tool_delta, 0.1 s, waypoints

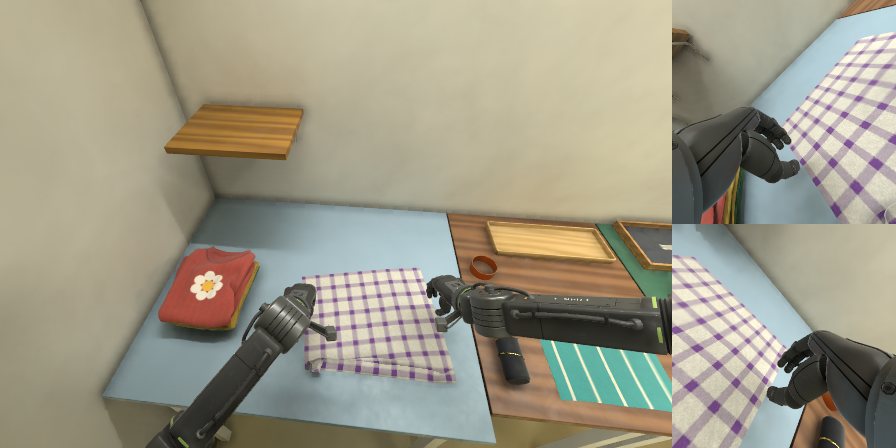R 230 630 355, -2 99 10, -18 -10 98, 28, tips 13 19 104, 17 60 105, 4 60 105, -11 60 102, -23 62 92. L -62 629 335, 2 100 10, -10 10 -99, 24, tips 13 -22 104, 18 -58 105, 3 -59 105, -11 -60 102, -23 -62 92. Base. Camera 706, 0 72 70, 100 0 0

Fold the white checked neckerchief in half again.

R495547508500500501501t500499500m500501500r500500500l500500500 L491459508499499491504t499503501i500498501m500499500r500500500l500500500 B500500500
